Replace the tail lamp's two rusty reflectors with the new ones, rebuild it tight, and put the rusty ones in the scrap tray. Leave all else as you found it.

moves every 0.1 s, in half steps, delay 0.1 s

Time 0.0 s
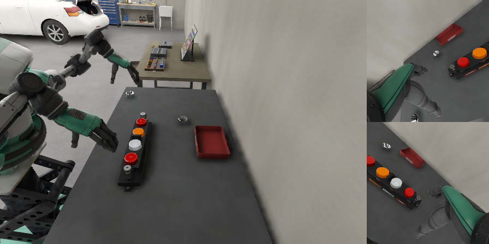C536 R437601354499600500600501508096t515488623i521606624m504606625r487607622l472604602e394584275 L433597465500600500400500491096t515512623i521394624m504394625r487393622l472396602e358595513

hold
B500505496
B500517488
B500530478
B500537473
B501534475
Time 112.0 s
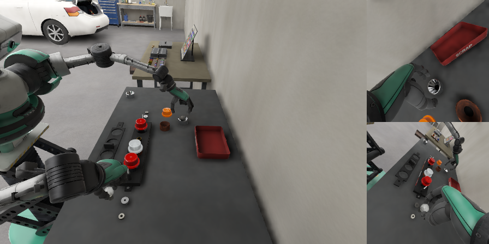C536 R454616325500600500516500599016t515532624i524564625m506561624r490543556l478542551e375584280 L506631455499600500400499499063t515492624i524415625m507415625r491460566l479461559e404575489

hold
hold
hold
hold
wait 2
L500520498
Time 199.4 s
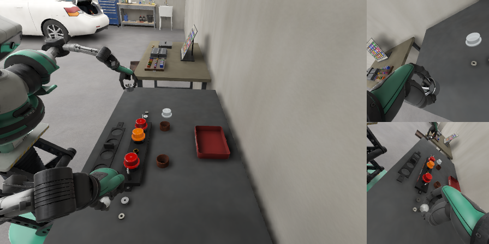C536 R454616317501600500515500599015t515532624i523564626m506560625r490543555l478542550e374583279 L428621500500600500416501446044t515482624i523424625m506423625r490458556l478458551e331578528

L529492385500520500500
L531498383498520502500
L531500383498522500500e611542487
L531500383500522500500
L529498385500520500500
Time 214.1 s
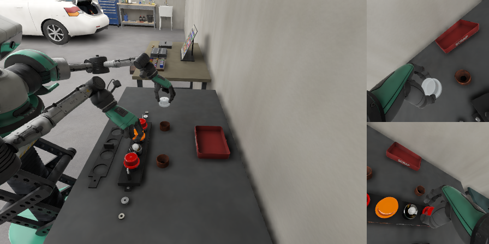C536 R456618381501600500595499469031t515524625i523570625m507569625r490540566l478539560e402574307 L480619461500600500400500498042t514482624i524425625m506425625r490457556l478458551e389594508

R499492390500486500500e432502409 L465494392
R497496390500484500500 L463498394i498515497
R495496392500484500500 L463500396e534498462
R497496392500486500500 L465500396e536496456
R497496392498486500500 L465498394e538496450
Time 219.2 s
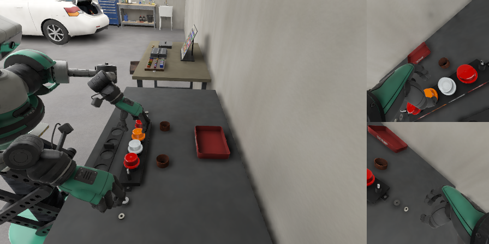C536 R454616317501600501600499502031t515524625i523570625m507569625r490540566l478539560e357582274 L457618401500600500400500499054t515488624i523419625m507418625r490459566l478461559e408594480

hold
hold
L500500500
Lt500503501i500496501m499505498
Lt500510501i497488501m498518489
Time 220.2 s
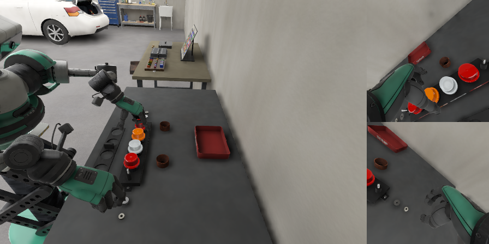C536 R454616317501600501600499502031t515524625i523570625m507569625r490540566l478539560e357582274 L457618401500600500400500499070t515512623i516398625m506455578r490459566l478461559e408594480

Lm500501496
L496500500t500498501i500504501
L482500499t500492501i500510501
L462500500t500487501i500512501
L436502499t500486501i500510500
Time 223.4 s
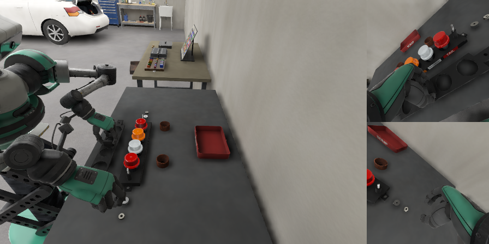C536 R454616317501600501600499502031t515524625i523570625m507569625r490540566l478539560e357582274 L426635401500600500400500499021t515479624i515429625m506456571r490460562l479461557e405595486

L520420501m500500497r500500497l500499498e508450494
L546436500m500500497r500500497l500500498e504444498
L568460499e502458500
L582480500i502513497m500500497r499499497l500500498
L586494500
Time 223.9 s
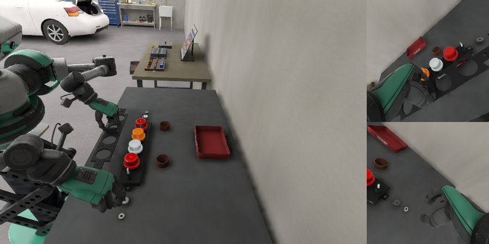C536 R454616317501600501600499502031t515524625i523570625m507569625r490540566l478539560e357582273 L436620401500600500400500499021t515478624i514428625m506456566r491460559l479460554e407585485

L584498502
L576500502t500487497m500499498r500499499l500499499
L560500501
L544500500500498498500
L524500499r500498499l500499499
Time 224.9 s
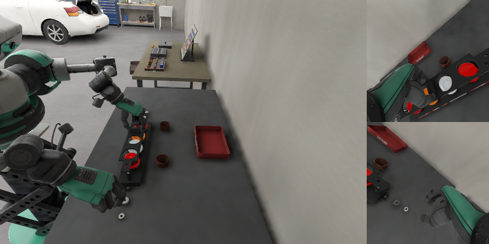C536 R454616317501600501600499502031t515524625i523570625m507569625r490540566l478539560e357582273 L457619401500600500400500498021t515478624i515428625m506455563r490457556l478458551e408586482

hold
L500508500
L500518500e498502502
L500524500e498504502
L500522500
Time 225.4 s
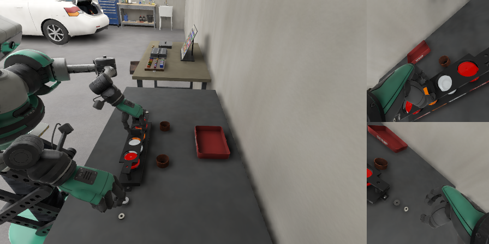C536 R454616317501600501600499502031t515524625i523570625m507569625r490540566l478539560e357582273 L457622401500600500400500498021t515478624i515428625m506455563r490457556l478458551e408587482

L498516500
hold
hold
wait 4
L500508500
L500518500
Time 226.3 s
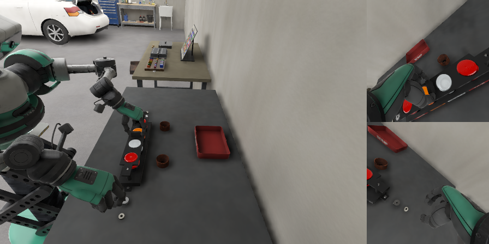C536 R454616317501600501600499502031t515524625i523570625m507569625r490540566l478539560e357582274 L457625401500600500400500498021t515478624i515428625m506455563r490457556l478458551e407588482

L498524500
L498522500t500490498i501510498
Lt500497500i501503500
L500504502t500501500i500499500
Lt500501500i500499500
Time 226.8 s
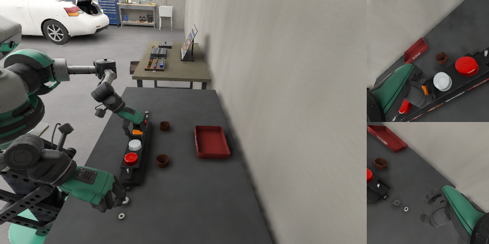C536 R454616317501600501600499502031t515524625i523570625m507569625r490540566l478539560e357582274 L457629401500600500400500498022t514479624i515428625m506455563r490457556l478458551e407590482

Lt500502500i500498500
Lt500502500i500498500
Lt500504500i500496500
Li500497500m500500501r500501501l500500501
Lm500501505r500502504l501502503
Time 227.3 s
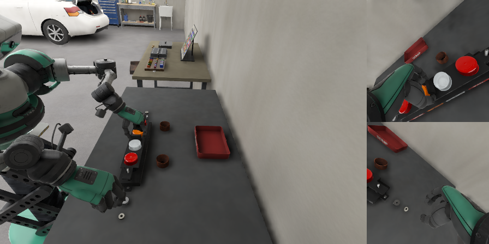C536 R454616317501600501600499502031t515524625i523570625m507569625r490540566l478539560e357582274 L457629401500600500400500498029t514483624i515423625m506455563r490457556l478458551e407590482

Li500499500m500502507l501503504
L500496500m500502508r500502506l500501503
L500482500i500499500m500500506r500500504l500500502
L500464498m500499504r500500504l500500502
L500452500r500500503
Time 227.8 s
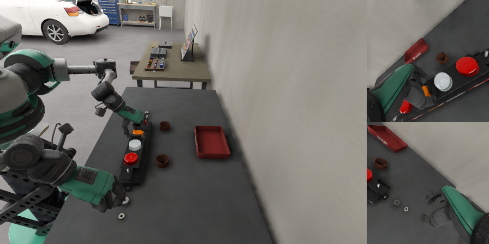C536 R454616317501600501600499502031t515524625i523570625m507569625r490540566l478539560e357582274 L457627401500600500400500498030t514484624i515422625m506457572r490459562l478460555e407589482

L500452500l500500502
L500466500m500500501r500500502
Lr500500502l500500502
hold
Ll501501502
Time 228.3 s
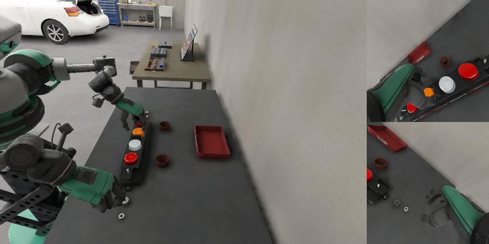C536 R454616317501600501600499502031t515524625i523570625m507569625r490540566l478539560e357582274 L457619401500600500400500498030t514484624i515422625m506456574r490459566l478461559e408586481

hold
Li500499500
Lt501505501i500493501
Lt501515501i500484501
Lt500523500i500477499
Lt500522498i501480497
Li501488498
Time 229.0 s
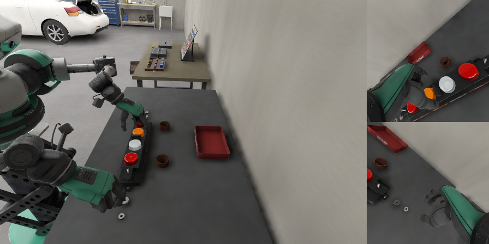C536 R454616317501600501600499502031t515524625i523570625m507569625r490540566l478539560e357582274 L457619401500600500400500498063t515506625i515399625m506456574r490459567l479461560e408586482

hold
Lt500503499
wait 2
Rt500495501i499507502m499494497
Rt500483502i497520502m498482484
Rt500471500i495530500m499474464
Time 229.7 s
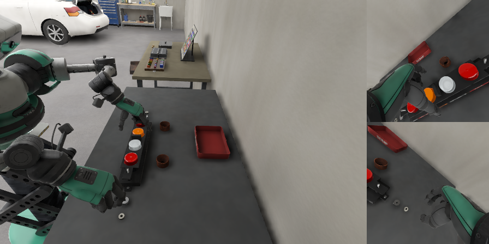C536 R454616317501600501600499502033t515522625i523574627m506566623r490540566l478539560e357582274 L457619401500600500400500498072t515513623i516394624m506456574r490459567l479461560e408586482

Rt500470497i494528496m501481459
Rt501479496i495517496m501493471
Rm501499487
Rm500500495
Rt500499500i499500500m500501495
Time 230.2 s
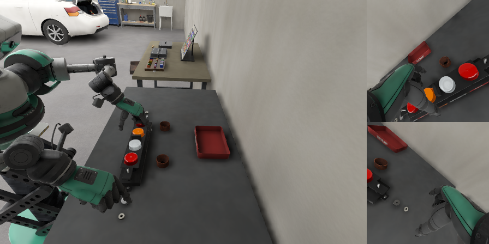C536 R454616317501600501600499502071t515488623i516606624m506543578r490540566l478539560e357582274 L457619401500600500400500498072t515513623i516394624m506456574r490459567l479461560e408586482

Rt499504501i499499500 L498500502t500495501i499505501
R500500504t499512502i499493502 L499500516t500488502i499512502e495494514
R502500508t500516501i500489502 L498500538t500485501i499517498e486494535
R505500514t500513497i500485500 L499498568t500486496i500514495
R507502520t500510493i500488496 L498496592t500488491i500512488
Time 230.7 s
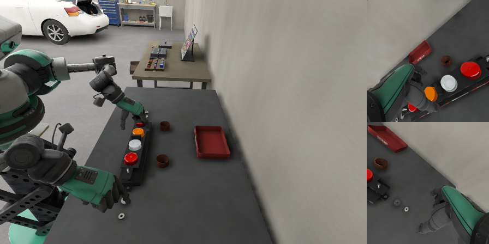C536 R455616318500600501600499502054t515501625i515597626m506544574r490540566l478539560e358582274 L457620406500600500400500498051t515499624i514410624m506456574r490459567l479461560e405586488

R507510522t500510486i500490490 L497498606t501488483i502511485
R507520522t501510485i501489483 L497498610t501491486i502510488
R507530518t501510489i501490487 L497500610t501489491i502510494e432500583
R505536514t501512494i501490492 L497498610t501489497i501509499e428496575
R504540510t501510498i501490498 L497498610t501490499i500505500e427496567
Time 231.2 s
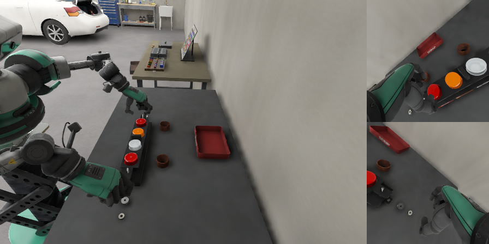C536 R457621323500600500600500502028t516517608i516577609m506544574r490540566l478539560e362582275 L456619433501600500400501498025t516482607i517427608m506456574r490459567l479461560e390586509

R502540508t501510499i501489499 L497498610t501492499i500505500
R500542504t500500499i500498499 L497500610t500502500i500501500r500500499
R500540502t500494500i500501500 L499500608t499507500
R500542500t500497500i500498500 L499508606t499502500i500502500
R500538500t500502501 L497522604t500497500
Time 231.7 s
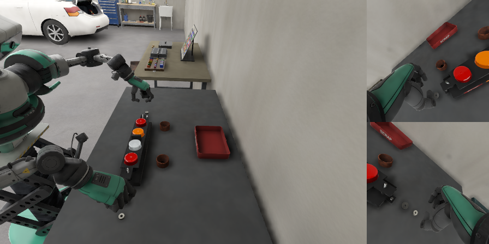C536 R457631325500600500600500502019t517523606i517569607m506544574r490540566l478539560e362584275 L456619460501600500400501498019t517478607i517432608m506456574r490459566l479461560e371587522

R500532500 L496548586
R500526500t501504500 L497574562t501495500
R500522500t500502499i500497499 L498580534t500499499i500502499
R500516500t501508497i502492497m500500498r500500498l501500498 L499570514t500501500i500501500
R500508498t500502500i500500501m500500501r500500501l501500500 L500542502500502500500t500501500
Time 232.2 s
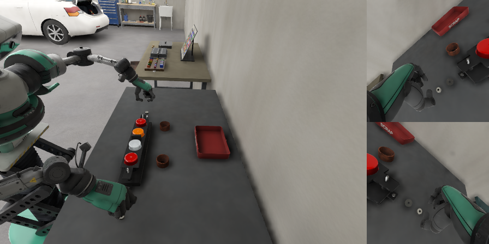C536 R457639325501600500600499502012t517527606i518564607m506544574r490540566l478539560e362585275 L455634477500600500400500498012t517473606i518435607m506456574r490459566l479461560e360589525

Rt500499500m500500501r500500501 L500518498t501497499i501503499m500500499r500500499l500500499
Rt500498502i499504502l500500501 L500502498500500500500t501497500i500499500m499500500r500501500l500499500
Rt500499501 Lt500499500i500499500m500500501l500499500
R500500500 Lt500500501m500500501r500500501l500500501
hold
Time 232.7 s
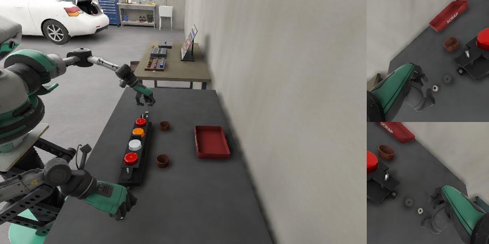C536 R457639324501600500600499502011t517529607i518565608m506544574r490540566l479539560e362586275 L455638477500600500400500499011t517472607i518435608m506457575r490460566l479461560e360589525

hold
R500518498 L500518502
R500538498 L500538504
R498552496e506500502 L500550504
R500548498e504502502 L502548502e502504500
R500536498 L500538500
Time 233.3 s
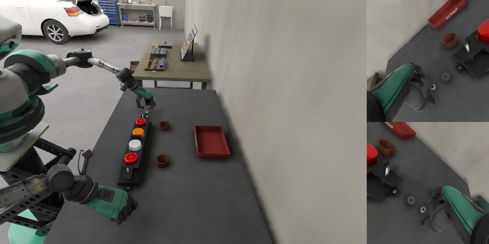C536 R457647324500600500600500502011t517529607i518565608m506544574r490540566l479539560e363586275 L455645477500600500400500499011t517471607i518435608m506457575r490460566l479461560e361591525

R498526500 L500524500
R500518500 L498516500
R500512500 L500512500
R500506500
R498504500
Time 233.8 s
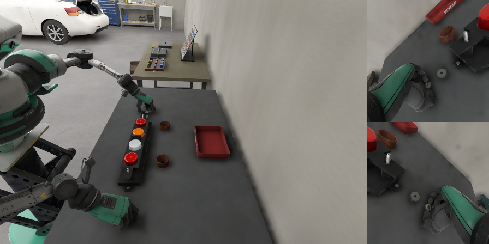C536 R457652324501600500600499502011t517529607i518565608m506544574r490540566l479539560e364587275 L456651477500600500400500499011t517472607i518435607m506457575r490460566l479461560e361591525

Rt500503500i500497500 Lt500497500i500502501
Rt500505500i500495500 Lt500495500i500504501
hold
Ri500495500 Lt500497500i500505500
Rt500499499i500499499m500500499r500500499 Lt500502499i500501499l500500499
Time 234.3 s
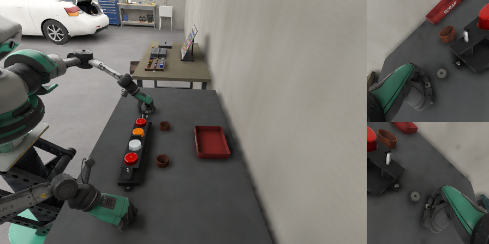C536 R457652324501600500600499502006t517532607i518562608m506544574r490540566l479539560e363587275 L456651477501600500400501499005t517468607i518438608m506457575r490460566l479461560e361591525

Rt500500499i500499499m500500497r500500497l500500498 L498504500t500501499i500502499m500500497r500500498l500500498
Rt501501499i501498499 Lr500500497l501500497
Ri500498500m500500497r500500497l501500497 Lt500498499m500500497
Rm500500497r500500497 Lm500500497r500500497l501500498
Lm500500497l500499498
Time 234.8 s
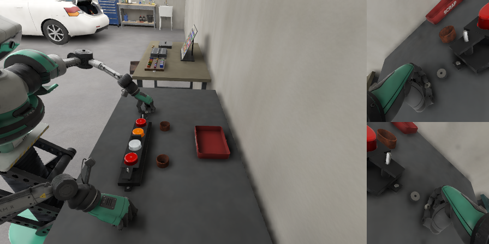C536 R457652324501600501600499502006t518532606i518561607m506544570r490540562l479539557e363587275 L456651477501600500400501499006t517468606i518438607m506457571r491460563l479461557e361591525

Rm500500498r500501498l500501498 Li500502500
Lr499499498
R500502500 L500500500
R500498500 L500498500
R500492500 L500492500
R500484500 L500484500
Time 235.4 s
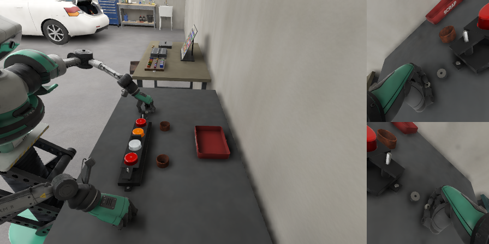C536 R457652324501600500600499502006t518532606i518561608m506544568r490541560l479540555e363587275 L456651477500600500400500499005t517468606i518438608m506457569r490459561l479460555e361591525

R498474500 L500474500
R498466500t499502499i500497499 L500466500
R500448500 L500448500
R500424500 L500424500
R499410514 L501410486
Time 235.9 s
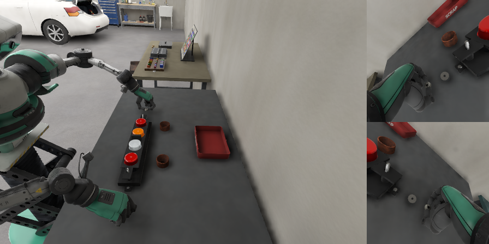C536 R457643324501600501600499502005t517532606i518561608m506544568r490541560l479540555e362585275 L456642477500600500400500499005t517468606i518438608m506457569r490459561l479460555e360589525

R496414538 L502414462
R497438566 L503438434
R498470590e557482523 L502468410e561498475
R499490604 L503492396e570500469
R499498608 L503500392
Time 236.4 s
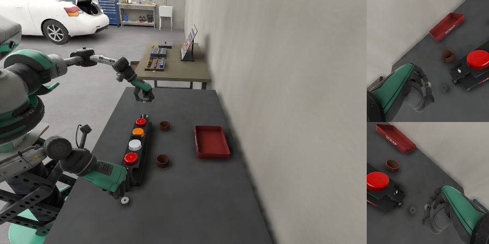C536 R457628338501600500600499502005t517532606i518561608m506544568r490541560l479540555e372581279 L456626463500600500400500499005t517468606i518438608m506457569r490459561l479460555e372588521

R498504594500502500500 L502504406t500499500i500503499
R497508572 L501506428
R498510544 L500510456
L499506480
R500502504
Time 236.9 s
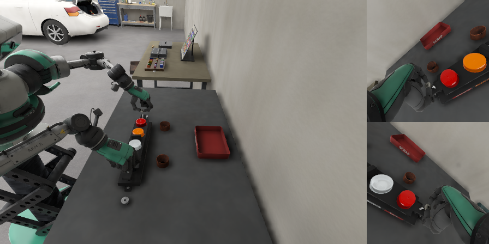C536 R456629357500600500600500501005t517532606i518561608m506544568r490541560l479540555e383581285 L457628444500600500400500499005t517468606i518439608m506457569r490459561l479460555e383590514

hold
hold
hold
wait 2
R502504498 L500506502
R504510498 L502512504
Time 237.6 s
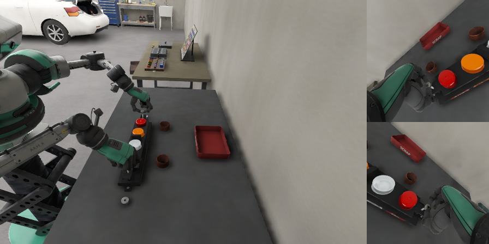C536 R456629357501600500600499501005t517532606i518561608m506544568r490541560l479540555e383581285 L457628444500600500400500499005t517468606i518439608m506457569r490459561l479460555e383590514

R504516498 L502516504
R502518500 L500518502
R500518500 L498520500
R498518500 L498518500
L500510500
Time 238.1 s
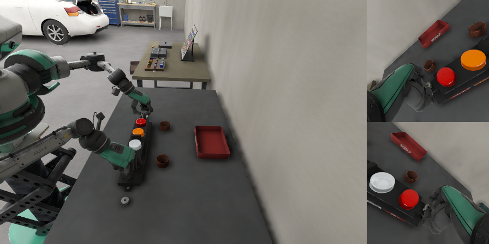C536 R457634357501600500600499501005t517532606i518561608m506544568r490541560l479540555e383583285 L457632445500600500400500499005t517468606i518439608m506457569r490459561l479460555e383591514

R500504500
hold
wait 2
R498512500 L498512500
R498522500t500501500 L498522500
R500518500i500499500 L498520500t500499500i500501500
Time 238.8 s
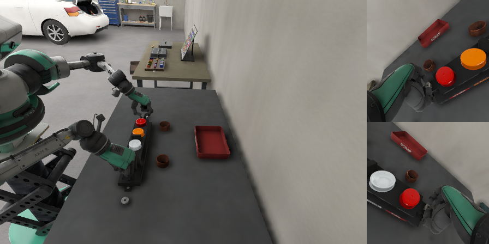C536 R457636357501600500600499501005t517532606i518561608m506544568r490541560l479540555e383584285 L457635445500600500400500499005t517468606i518439608m506457569r490459561l479460555e382593514

R500506500t500499500i500501500 L500506500t500501500i500499500
Ri500502500 Lt500502500i500498500
Rt500498500i500502500 Lt500502500i500497500
Rt500497500i500503500 Lt500503500
Rt500497500i499503501 Li499497501
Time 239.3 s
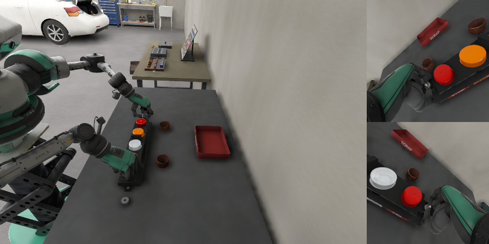C536 R457638357501600500600499501008t517531606i518562607m506544568r490541560l479540555e383584285 L457636445500600500400500499008t517470606i518437607m506457569r490459561l479460555e382593514

Rt500497500i499503501 Lt500502500i499497501
R500496500i499503501 L500498500i499497501
R500478500t500501500e498486498 L502478500
R502456500t500501500e500476502 L502456500
R500440500m500500503r500500502l500500502 L500438500m500500502r500500502l500500501
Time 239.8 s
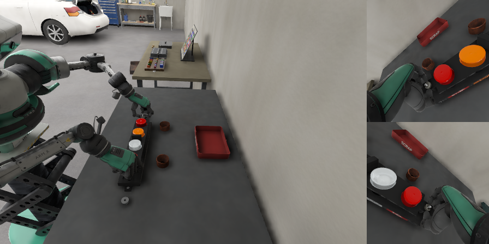C536 R457635357501600500600499501012t517528606i517566608m506544568r490541560l479540555e383582285 L457634445500600500400500499012t517472606i517434608m506457569r490459561l479460555e383592514

R498438500i500499500m500500504l500499503 L498438500m500500503l500501502
R498460500m500500505r500500503 L498462500m500500504l500501503
Rl501499503 L502482500i500501500m500500503r500500502
Rr500500502l500500502 Lm500500502r500500502
R500500500m500500501r500500502 Lr500500502l501500501
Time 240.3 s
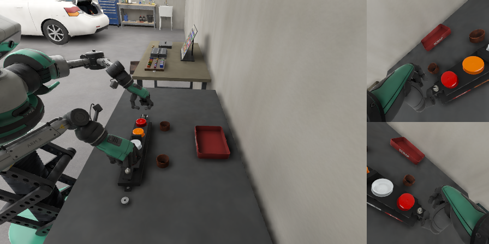C536 R457625357501600500600499501011t517528606i517566608m506544573r490541564l479539558e383579286 L457624445500600500400500499012t517472606i517434608m506457573r490459563l478461558e383589514

Rl500500501 Lm500500501r500500502l501500501
Rr500499501
Rr500499501
Lt500501503i500497504m500500503
Lt501510512i498487513m499498517
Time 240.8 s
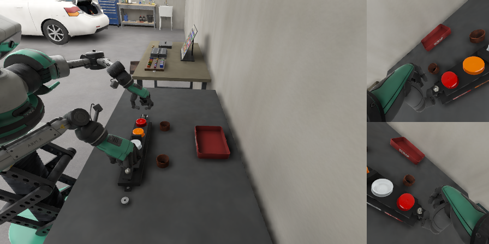C536 R457625357501600500600499501011t517528606i517566608m506543574r490540566l479539560e383579286 L457624445500600500400500499012t517472607i517434609m506457574r490459566l479461559e383589514

Lt500525518i502472517m498479540
Lt499535514i503466511m499455547
Lt498530505i505475503m501443532
Lt498516499i506488499m502458511
Lt498506498m501477500
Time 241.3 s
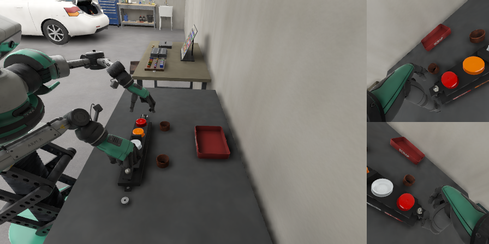C536 R457625357501600500600499501011t517528606i517566608m506543574r490540566l479539560e383579286 L457624445500600500400500499096t516510624i521395625m506403626r490459566l479461559e383589514

hold
Lm500496500
Rt500499502i500502503m500500502
Rt501491511i500512512m499502516
Rt502476518i501526517m498518538
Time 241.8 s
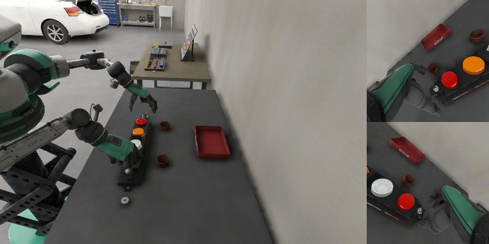C536 R457625357501600500600499501015t517526610i517570613m506543578r490540566l479539560e383579286 L457624445500600500400500499096t515512623i524394624m506394625r490459566l479461559e383589514

Rt500466515i505534512m499549547
Rt499470506i505526503m501558533
Rt497483499i505513498m502545512
Rt497492498m502522501
hold
